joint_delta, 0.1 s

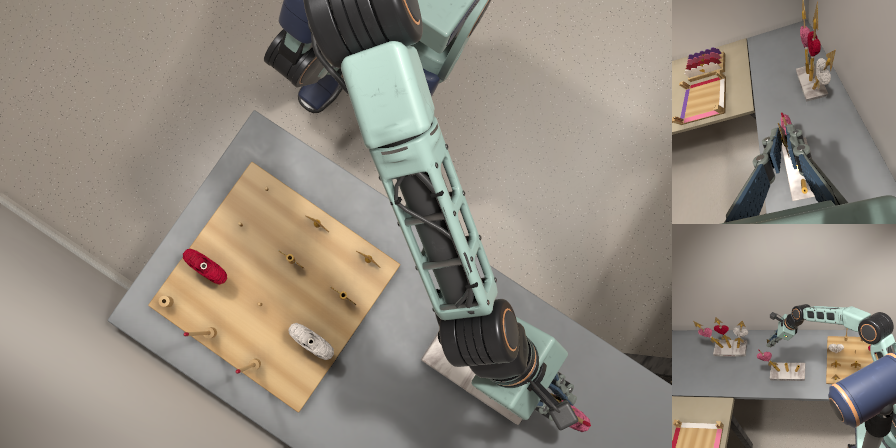R joints -23 43 33 83 10 34 125, 433 561 1068, -2 60 -80, 100 3 -1, 10. Torso joints 410. Base. Camera 516 261 2158, -10 -6 -99, -57 82 0

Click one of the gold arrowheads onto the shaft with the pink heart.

R441539471438488502529490 B500500500
